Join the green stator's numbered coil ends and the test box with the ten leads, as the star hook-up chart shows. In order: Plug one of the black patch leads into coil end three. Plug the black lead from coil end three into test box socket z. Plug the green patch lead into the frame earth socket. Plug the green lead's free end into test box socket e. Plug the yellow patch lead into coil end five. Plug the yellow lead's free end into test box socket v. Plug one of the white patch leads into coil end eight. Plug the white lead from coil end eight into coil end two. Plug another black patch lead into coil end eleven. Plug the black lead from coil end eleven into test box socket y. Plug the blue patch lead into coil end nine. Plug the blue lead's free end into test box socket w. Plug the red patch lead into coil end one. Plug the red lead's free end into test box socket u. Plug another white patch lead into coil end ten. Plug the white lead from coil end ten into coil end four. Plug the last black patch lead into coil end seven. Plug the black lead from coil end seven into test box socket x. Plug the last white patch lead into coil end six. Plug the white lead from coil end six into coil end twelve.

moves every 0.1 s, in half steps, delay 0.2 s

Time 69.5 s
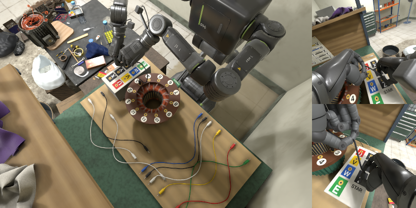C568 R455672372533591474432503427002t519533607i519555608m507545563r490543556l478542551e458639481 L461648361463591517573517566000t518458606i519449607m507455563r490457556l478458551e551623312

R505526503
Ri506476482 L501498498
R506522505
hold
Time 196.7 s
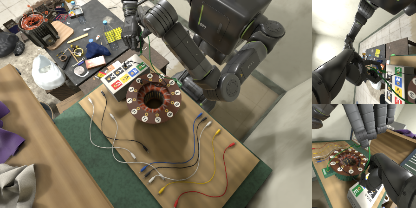C568 R478645371528589463470472409003t518533606i519559608m506543574r490540566l479539560e460620488 L483620372452586514486508401000t518460606i519449607m507455563r490457556l478458551e552626311

Rt500503500i500495500
Rt500501498i500497498
Rt501508495i502491494m500500498r500500497l500500498
Rt502514491i503486490m500500497l500500497
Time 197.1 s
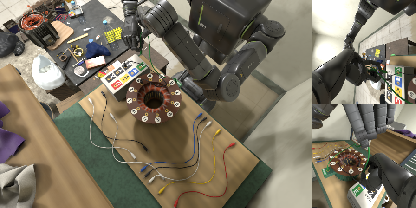C568 R478645371528589463470472409001t517534607i518556609m506543574r490540566l479539560e460620488 L483620372452586514486508401000t518460606i519449607m507455563r490457556l478458551e552626311

Rt502517490i503485490m500500497r500500497l501500497
Rt502518490i503484490m500500497r500500497l501500497
Rm500500497r500500497
Ri503483489m500500497r500500497l500500498
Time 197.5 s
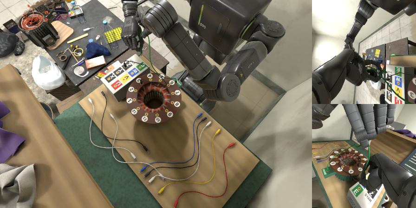C568 R478645371528589463470472409000t518534606i519556608m506543571r490540563l479539557e460620488 L483620372452586514486508401000t518460606i519449607m507455563r490457556l478458551e552626311

Rm500500497r500500497l500500498
R503498499502502501500
R497498501510510498500m500500497r500501497l500501498e500482491 L499500497
R493500501518516496500 L494504495
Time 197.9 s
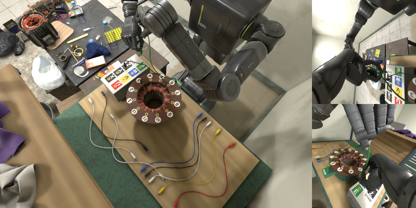C568 R478645371528589463470472409000t517534607i519556609m506543567r491540559l479539554e460620488 L483620372452586514486508401000t518460606i519449607m507455563r490457556l478458551e552626311

R490500502525520495500 L492510489
R489502503528522494500m500501498r499501499l500501499 L490516484
R490512502526522493500 L491526482
R491526500523520494500 L493540483
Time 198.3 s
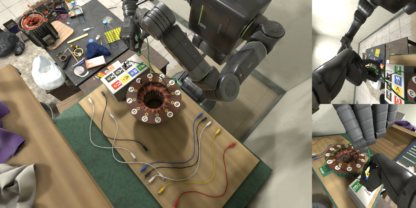C568 R475646372527593474457488411000t517534607i519556609m506544564r490541557l479540552e459614483 L480622370452586514485508401000t518460606i519449607m507455563r490457556l478458551e552627311

R496556500518516496500i504483488m500501499r500501499l500501499 L498566486
R498580499512510499500 L500588487
R503586499507506499500 L503590490e521556486
R504570497 L502572496
